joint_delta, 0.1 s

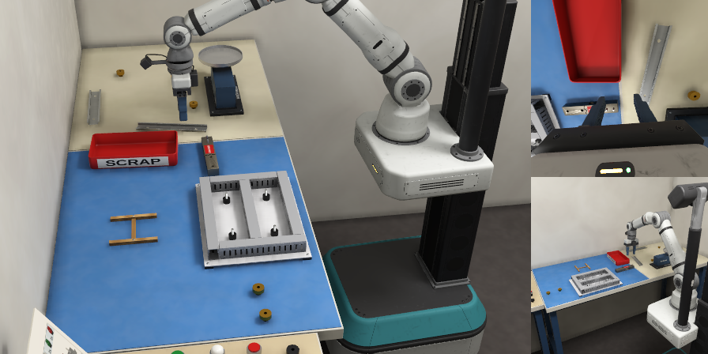R joints 4 37 79 3 64 -3, 680 -38 950, 1 4 -100, -4 -100 -4, 51. Torso joints 431. Base. Camera 821 1727 1959, -17 -80 -57, -98 20 0

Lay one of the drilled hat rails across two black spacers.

R545531480483489542500 B500500500
